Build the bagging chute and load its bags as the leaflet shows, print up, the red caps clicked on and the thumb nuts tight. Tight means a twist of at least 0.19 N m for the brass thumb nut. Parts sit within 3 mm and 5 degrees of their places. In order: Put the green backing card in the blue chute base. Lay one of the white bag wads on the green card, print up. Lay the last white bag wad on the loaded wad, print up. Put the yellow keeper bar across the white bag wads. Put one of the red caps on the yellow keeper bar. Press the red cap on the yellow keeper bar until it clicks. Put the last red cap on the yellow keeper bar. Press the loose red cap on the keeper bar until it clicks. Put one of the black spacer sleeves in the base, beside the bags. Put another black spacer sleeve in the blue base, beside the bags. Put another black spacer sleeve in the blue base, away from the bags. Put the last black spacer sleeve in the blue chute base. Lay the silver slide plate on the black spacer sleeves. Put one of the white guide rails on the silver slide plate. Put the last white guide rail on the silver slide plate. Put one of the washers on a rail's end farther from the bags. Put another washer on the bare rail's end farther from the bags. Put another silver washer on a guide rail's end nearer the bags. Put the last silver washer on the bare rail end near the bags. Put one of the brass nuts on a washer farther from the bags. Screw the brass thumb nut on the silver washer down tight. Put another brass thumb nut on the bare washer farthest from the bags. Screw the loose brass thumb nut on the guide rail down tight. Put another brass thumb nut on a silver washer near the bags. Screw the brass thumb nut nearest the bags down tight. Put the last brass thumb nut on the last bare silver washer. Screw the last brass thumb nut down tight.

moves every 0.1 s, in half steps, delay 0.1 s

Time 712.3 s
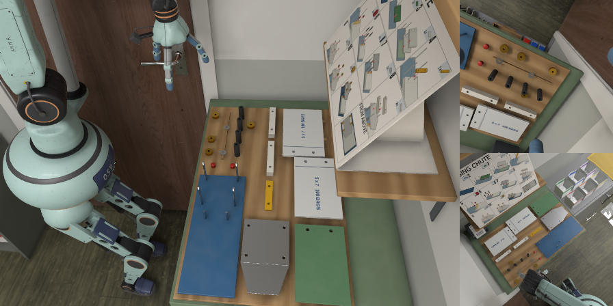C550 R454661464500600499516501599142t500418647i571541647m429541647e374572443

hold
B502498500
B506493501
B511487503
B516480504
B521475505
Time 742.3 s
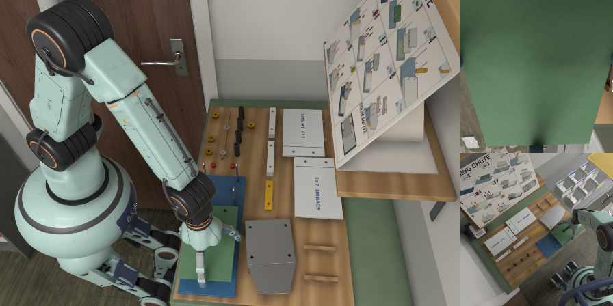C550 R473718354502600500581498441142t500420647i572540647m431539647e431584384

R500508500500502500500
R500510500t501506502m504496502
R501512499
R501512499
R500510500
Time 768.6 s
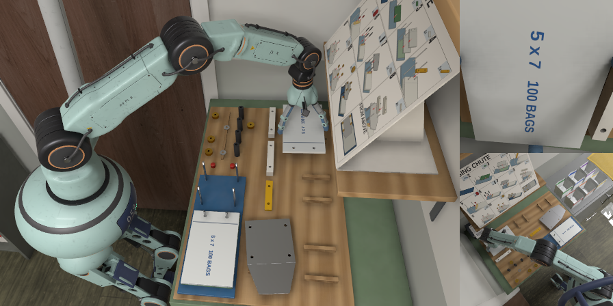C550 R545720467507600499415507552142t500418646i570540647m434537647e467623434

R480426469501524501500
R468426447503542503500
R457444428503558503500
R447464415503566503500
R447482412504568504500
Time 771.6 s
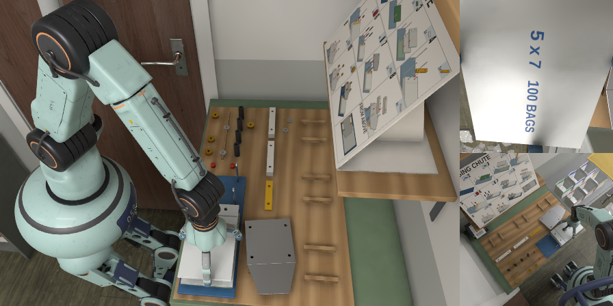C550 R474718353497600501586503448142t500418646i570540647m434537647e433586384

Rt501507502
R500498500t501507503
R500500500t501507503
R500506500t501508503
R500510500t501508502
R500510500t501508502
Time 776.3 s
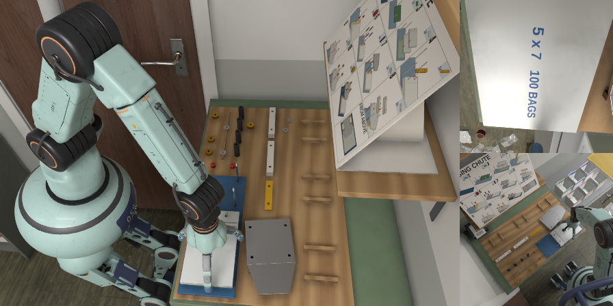C550 R474720353497600501586503449142t500413644i574543645m425543644e435587383

R500490500
R500482500
R500486500
hold
hold
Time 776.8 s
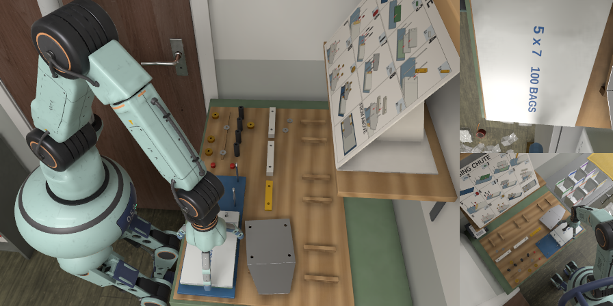C550 R474717353497600501586503449142t500413644i574543645m425543644e433585384

hold
Rt500501500
Rt500502501i499500501m501500501
Rt500503501i498499501m502499501
Rt500503502i497498502m503498502
Rt500503502
Ri498499501m502499501
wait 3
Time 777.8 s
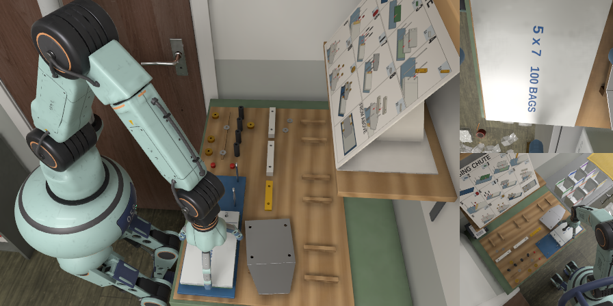C550 R474717353497600501586503449142t500418647i571541646m429541646e433585384

R508494511500498500500t500512500i489494500m511494500
R520490523500494500500
R524488527500494500500t500510499i490494499m510494499
R524488530501494499500t500506499i491495499m509495499
R524488530501492499500t500506500i490494500m510494500
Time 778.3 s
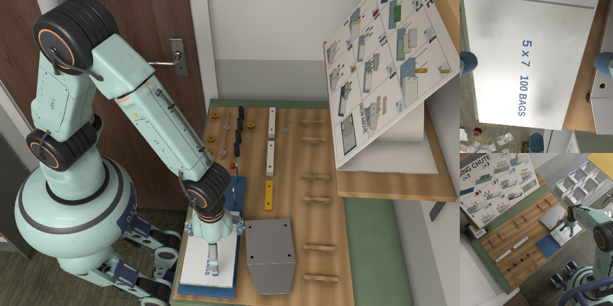C550 R479715359497600501588503452119t500431647i558533646m442533646e433585387

R522488528500492500500t500505500i489494500m511494500
R524486527500492500500t500506500i489493500m511493500
R524486527501492499500t500507500i489494500m511494500
R524488530501494499500t500508500i489494499m511494499
R524488530500494500500t500509500i489494495m511494495
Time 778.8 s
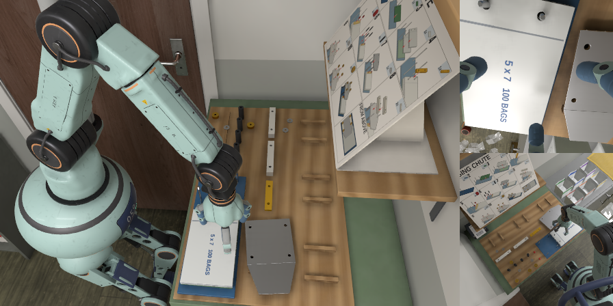C550 R485711366498600501591502459087t500442647i541524646m458524646e433584390

R525486528499492499500t500509500i490494491m510494491
R525486528500492497500t500509500i489493488m511493488
R522488528501492499500t500510498i490494491m510494491
R522488528500492500500t500512493i497498495m503498495
R524488527500494500500t500512489i498499498m503499498
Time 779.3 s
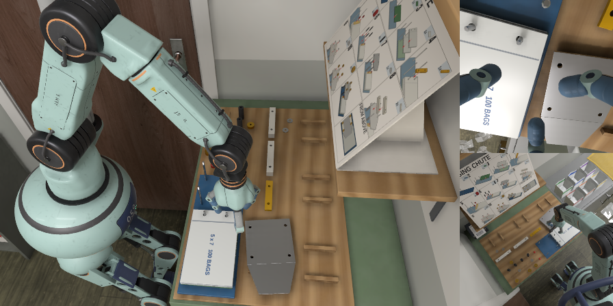C550 R492708374498600500594501466052t500458644i526515633m474515633e434584394

R525488528500494500500t500512488i498499499m502499499
R524488530501492499500t500509495
R522488528501492499500t500501503i495497498m505497498
R525486528500492500500t500497503i499500500m501500500
R525486528500492500500t500501497
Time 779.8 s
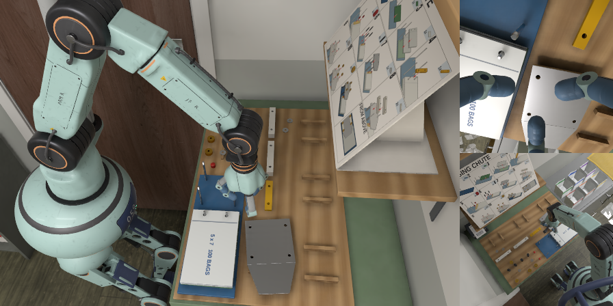C550 R499704382499600500596501472041t500467638i523513632m478513632e435585396

R524488530501492499500t500504495m498501501
R522488528500494500500
R524488527500494500500t500500499i498499499m502499499
R525490528501492499500t500501499i501500500m499500500
R524494530501492499500
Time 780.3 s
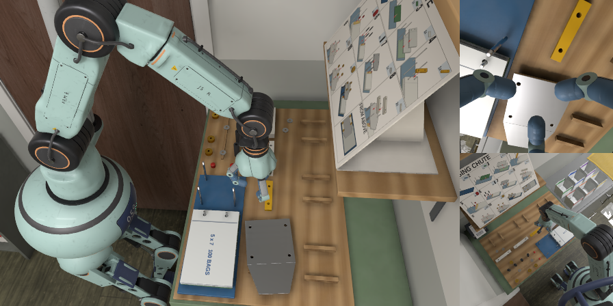C550 R506701390499600500598501479039t500470633i523514632m477514632e437585399

R524498530500492500500m499500501
R527502530499492499500t500501500
R525508528499492499500
R521516527500494500500
R520522523501494499500
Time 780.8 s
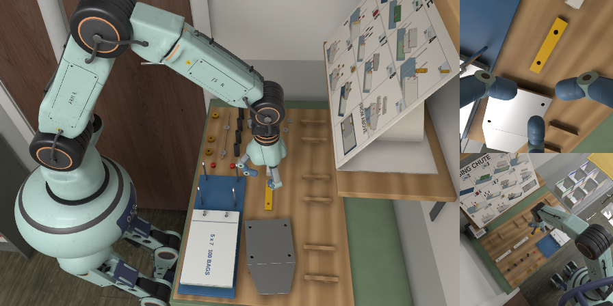C550 R512702398499600499599501486040t500472632i524514632m476514633e442588401

R515528519
R511534514500496500500
R508538509
R506538506
R503538503
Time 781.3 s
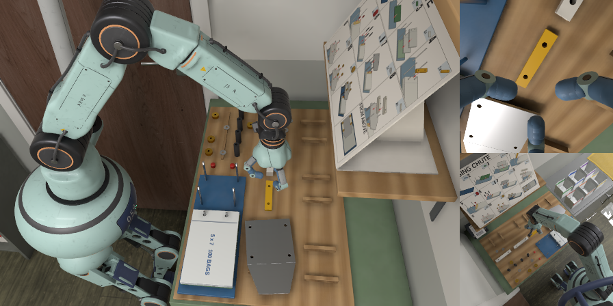C550 R515712401499600499599501489040t500472632i524514632m476514633e449593403

R501538501
R500540500
R500540500
R500540500
R500538500
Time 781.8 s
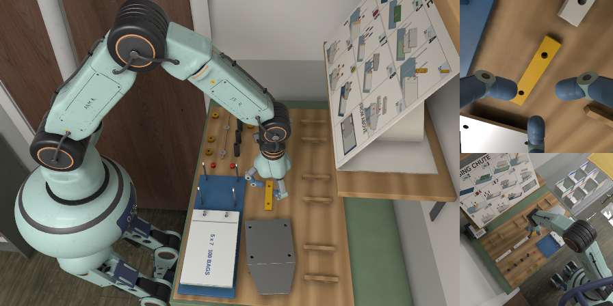C550 R516722401500600499599500489040t500472632i524514632m476514633e454598403

R497536500
R500530500
R500520500
hold
hold
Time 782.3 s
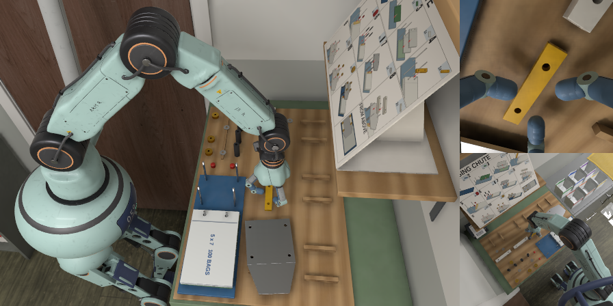C550 R515729401500600500599500489040t500472632i524514632m476514633e457602402

hold
R500502500
R500506500500498500500
R500510500
R500512500
R500512500
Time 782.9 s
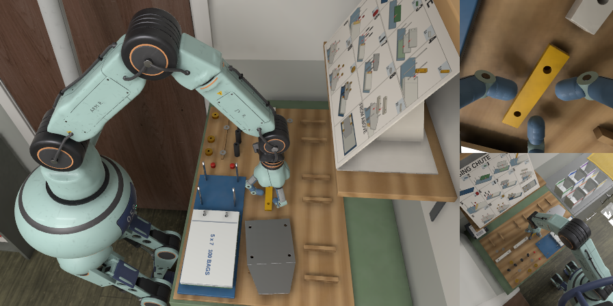C550 R515731401500600500599500490040t500472632i524514632m476514633e458603402

R500510500
R500510500
R500510500
hold
R499500501m500501500
hold
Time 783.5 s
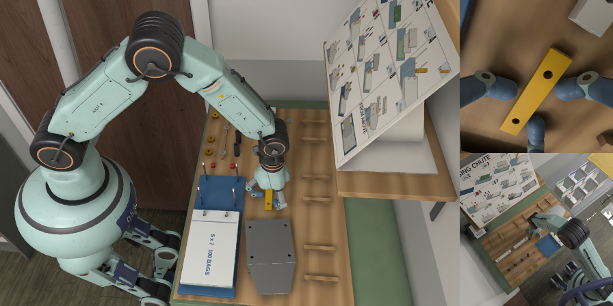C550 R515733401500600499599500490040t500472632i524514632m476514632e459604402

R500500500
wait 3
Rt500505500i496498500m504498500
hold
R500502500m504497500
Rt500503500i496498500m504497500
Ri496498500m504497500
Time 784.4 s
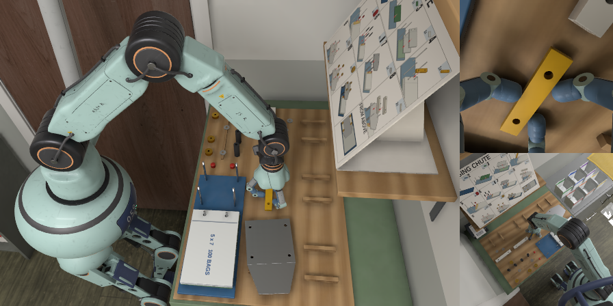C550 R515733401500600500599500490031t500477632i521512632m480512632e459604402

R500502500t500498500i496498500m504498500
Ri496497500m499500500
Ri496497500
Ri496497500
Ri499499500
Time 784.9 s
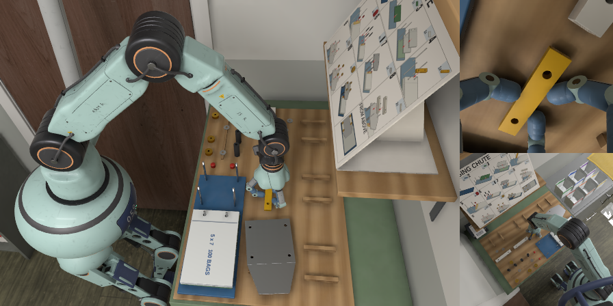C550 R515733401500600500599500490027t500475632i516509632m482511632e459604402

R500504500t500503499i499499499m503498499
Rt500505499i498498498m506497498
R500502500m505497498
Ri497498498
R500502500t500504499i497497498
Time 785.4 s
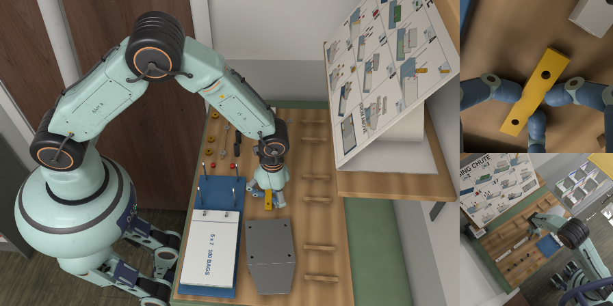C550 R515733401500600500599500490023t500477632i514509632m485510631e459604402

hold
hold
R500478500
R500450500
R496418499500506497500
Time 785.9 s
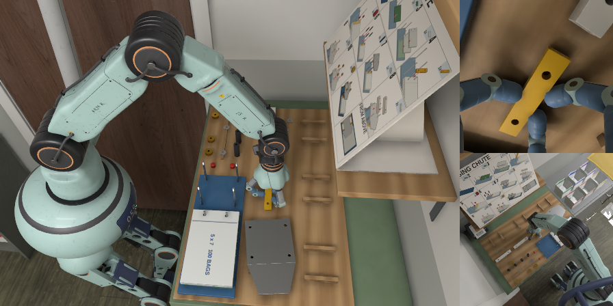C550 R515730401500600500599500490022t500477632i514509631m485510631e457601402

R484396493500516500500
R461406480500544500500
R438430468500572500500
R428458461501584501500
R425476461501586501500t500504498i499496499m501497500
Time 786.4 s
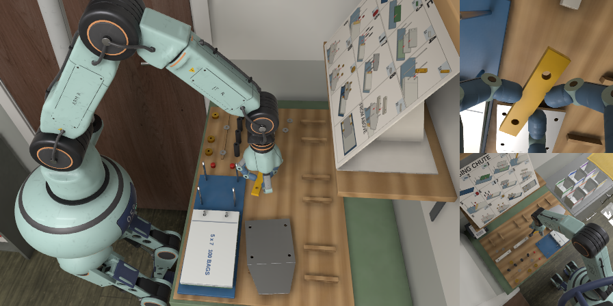C550 R505707396501600499587499451022t500477632i513509631m485510631e438586400

R425484461501588501500
R425486461501588501500
R425492461500588503500
R427506463500586503500
R441542468500570500500
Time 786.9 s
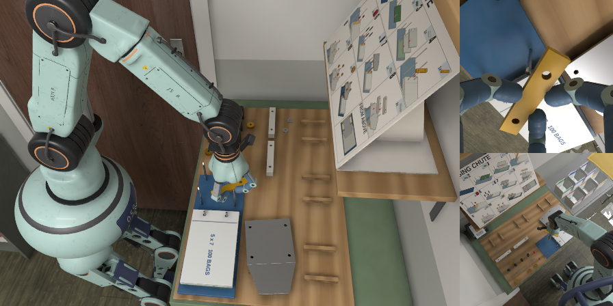C550 R484704386501600500523500403022t500477632i514509632m485510632e424579398

R456574476500552500500
R476574487499530501500
R493554496
R497528500500502500500
hold
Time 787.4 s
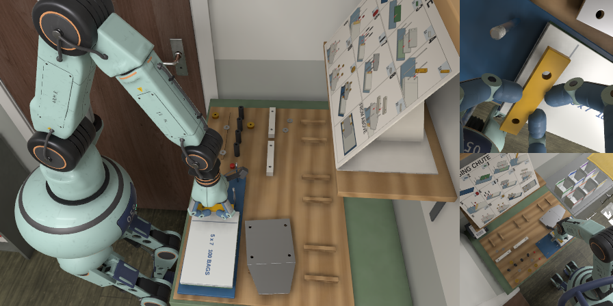C550 R476720382500600500490500401022t500477632i514509632m485510632e432583395

hold
hold
hold
R501504499496500504500
R501510499491502506500
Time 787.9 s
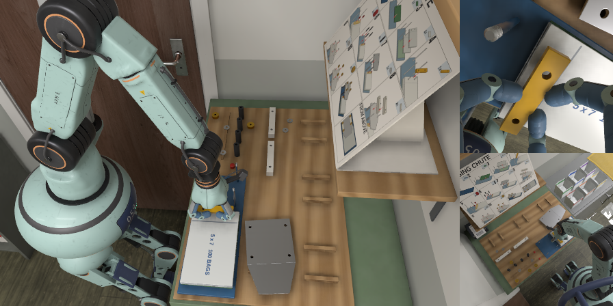C550 R476720382500600499489499401022t500477632i514509632m485510632e433583395

R501512499491504506500
R500512500i499496499m500497499
R500510500
R500510500
R500512500
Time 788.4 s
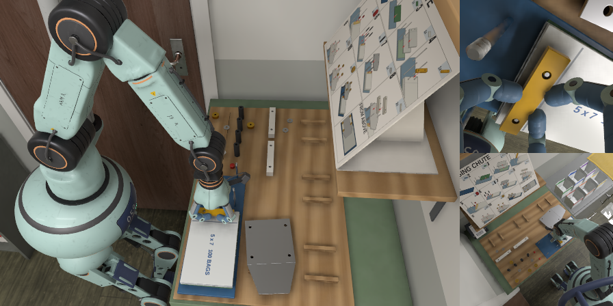C550 R476723381497600495488495401022t500477632i514509632m485509632e436585395

R500512500
R500510500t500503499i499497499
R500506500t500501500i500499500m500499500
Rt500499500i501501500m499501500
R500500500t500496500i503502500m497502500
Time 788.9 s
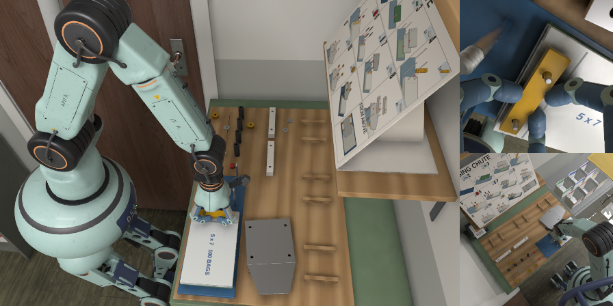C550 R476725381497600495488495401023t500477632i514510632m485510632e438586395

Rt500494501i505502500m495502500
Rt500494501i509503500m493503500
Ri507502500m495502500
Rt500499500i504502500
Rt500503500
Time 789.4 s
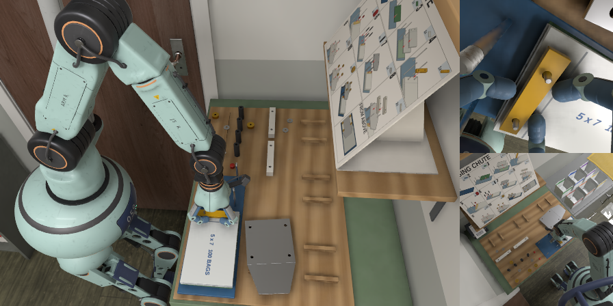C550 R476725381497600495488495401038t500470633i522513632m478513632e438586395

hold
hold
Rt500501500
R500496500i496497500m504498500
R500476500
R500450503m504498500
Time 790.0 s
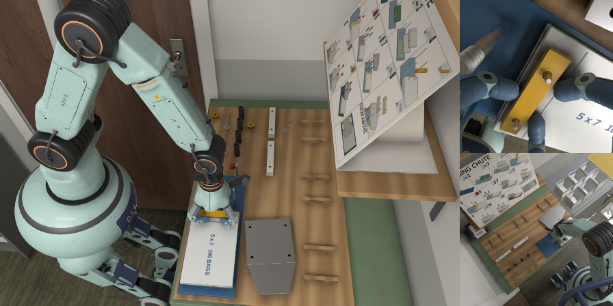C550 R476724381497600495488495401034t500473633i521512632m479512632e436585395

R497426525500502500500i496498500m504497500
R495416555501504499500t500502499i498499499m501499499
R494432593501508499500t500505498i496498498m504498498
R491458619504512499500t500506500i499499500m501499500
R491472630504512499500
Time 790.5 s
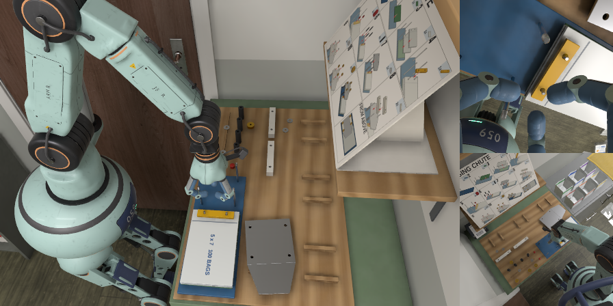C550 R475706396498600495483495402025t500477632i516509631m484510631e419577403

R490484633504512499500t500501501i501501501m499501501
R492516626506510500500t500501499i497498499m503499499
R493552610506510500500t500502500i500500501m500500501
R497588574t500502499i498499499m502499499
R498606535504504499500t500500501i501501501m499500501
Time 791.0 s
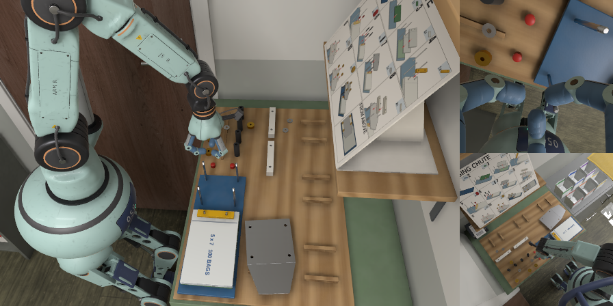C550 R474710429500600498473498404020t500481632i515509632m485509632e427580411

R500592511t500500501
R499562501
R497532500
hold
hold
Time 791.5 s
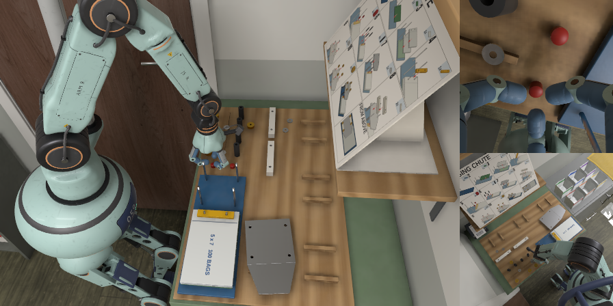C550 R473728431500600500472500404021t500481633i516509633m484509632e438587416

hold
R501502499
R501508499
R500512500
R499512499
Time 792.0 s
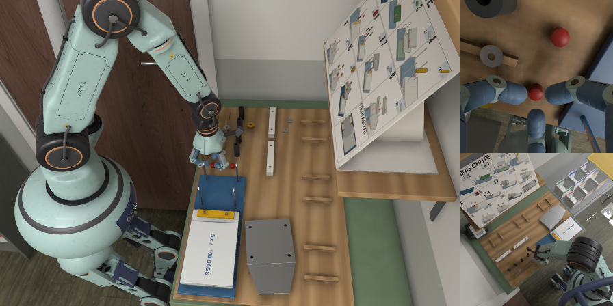C550 R473729431500600500472500404021t500481633i516509633m484509632e440588416

R499510499
R500510500
R500512500
R500510500
R500506500
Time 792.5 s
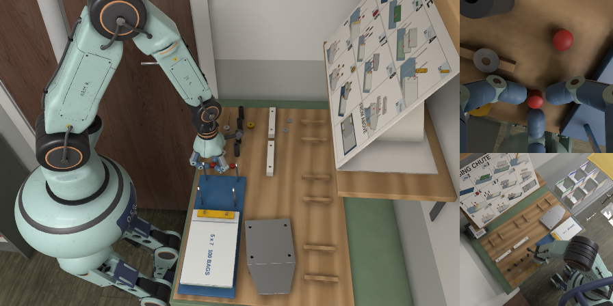C550 R473732431500600500472500404021t500481633i516509633m484509633e442589417

hold
hold
Rt500505500i496497500m504498500
hold
Rt500505500i496497500m504498500
Rt500505500i495497500m504497500
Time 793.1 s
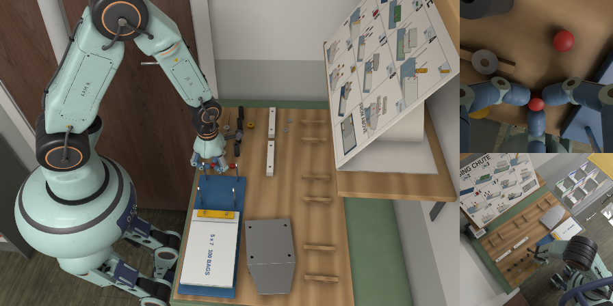C550 R473732431500600500472500404013t500485633i513507633m487507633e442590417

Rt500501499i498499499m501499499
Rt500502497i496498496m504498496
R500500500t500504496i493496494m507496494
hold
hold
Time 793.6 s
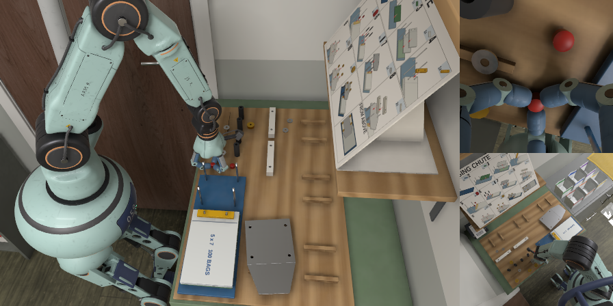C550 R473732431500600500472500404010t500486632i511506632m488507631e442589417

R500496500
R500492500
R500492500
R500494500
R500496500
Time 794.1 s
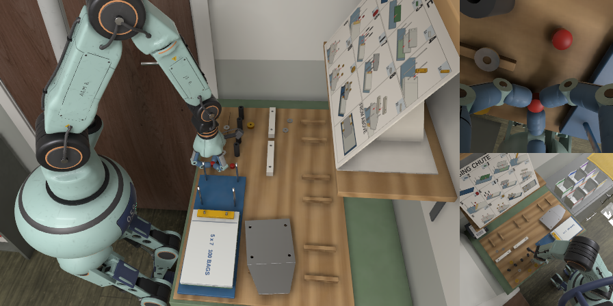C550 R473731431500600500472500404010t500486632i511506632m488506631e441589417

hold
hold
R500478500
R500452500
R499422493
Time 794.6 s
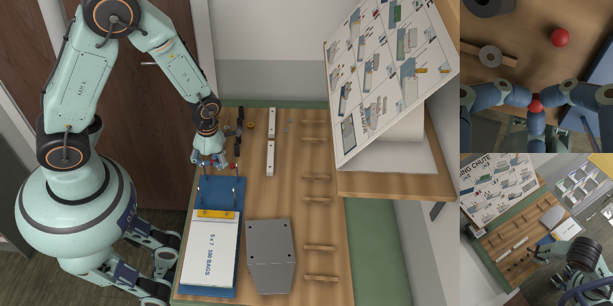C550 R473726431500600500472500404010t500486632i511506632m488506631e437586415

R499400479
R496404448
R494426417
R494458391
R494486377500500500500
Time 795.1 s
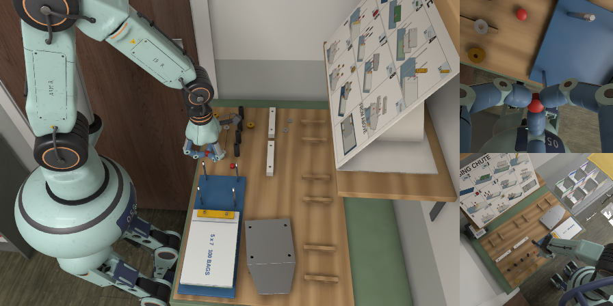C550 R472704414501600500472501404010t500486632i511506632m488506631e416576405

R491506374
R491518377
R492546398
R495570426
R498570458
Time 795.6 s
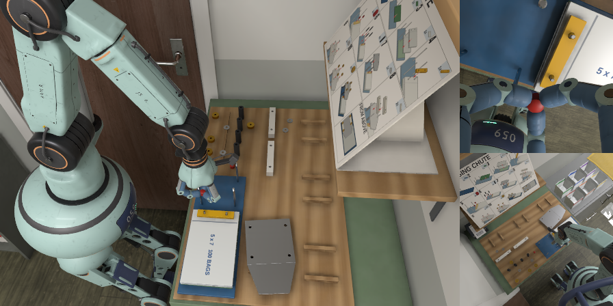C550 R470713386500600501472501404010t500486632i511506632m488506631e422578398

R499552484
R499528496499500499500
hold
hold
hold
